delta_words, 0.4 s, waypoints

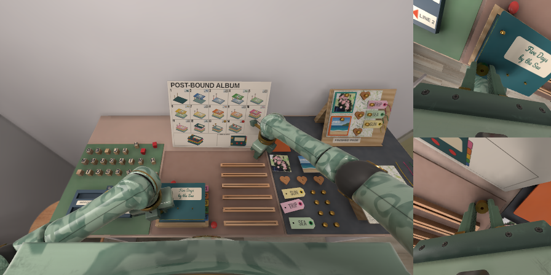R 235 671 388, 0 100 -1, 74 0 67, 24. L -150 583 130, -1 100 -1, 97 1 24, 22. Base. Head 0 54. Camera 1471, 0 81 58, 100 0 0

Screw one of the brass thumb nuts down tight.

R right 0 tipaway 0 close 24 L near 1 tipnear 1 cw 51 close 22 E501500
